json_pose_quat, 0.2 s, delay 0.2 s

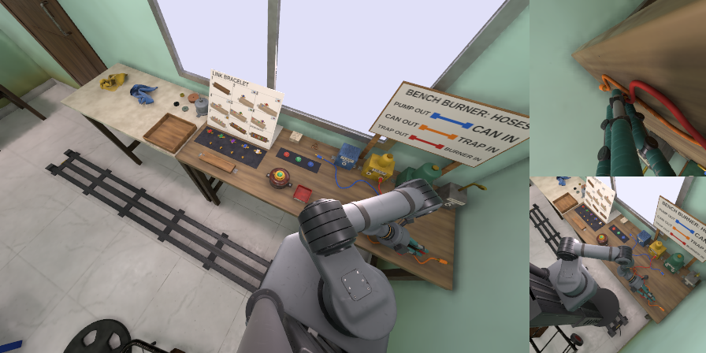R 396 -326 23, 16 -89 -42, -7 42 -91, 17. Base. Head 28 62. Camera -3 199 870, 42 22 -88, 47 -88 0
{"arm": {"position": [0.396, -0.326, 0.023], "rotation": [0.046, -0.073, 0.841, -0.535], "gripper": 0.017}, "base": [0.000, 0.000, 0.000], "head": [0.488, 1.076]}

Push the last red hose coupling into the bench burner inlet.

{"arm": {"position": [0.397, -0.327, 0.032], "rotation": [0.049, -0.077, 0.840, -0.535], "gripper": 0.000}, "head": [0.491, 1.076]}
